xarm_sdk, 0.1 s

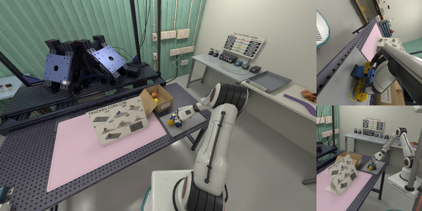R 602 -48 77, 36 24 -90, -42 91 7, 29, tips 23 31 158, 23 102 160, 9 62 105, -14 59 92, -31 56 84. Base. Camera 24 153 848, 71 -2 -71, -3 -100 0
arm.set_servo_cartesian([602.1, -48.1, 77.1, 175.3, 25.4, -157.4])
arm.set_gripper_position(183)
arm.move_thumb(22.7, 31.3, 157.6)
arm.move_index(22.8, 102.2, 159.7)
arm.move_middle(9.1, 61.8, 105.0)
arm.move_ring(-14.5, 58.7, 92.4)
arm.move_little(-30.7, 55.9, 83.7)
base.move(0.0, 0.0, 0.0)

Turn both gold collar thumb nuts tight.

arm.set_servo_cartesian([603.3, -47.3, 91.7, 172.5, 23.3, -163.1])
arm.set_gripper_position(281)
arm.move_thumb(21.5, 18.1, 175.6)
arm.move_index(21.3, 115.6, 178.0)
arm.move_middle(9.2, 61.5, 104.4)
arm.move_ring(-14.5, 58.2, 92.8)
arm.move_little(-30.0, 55.6, 84.1)
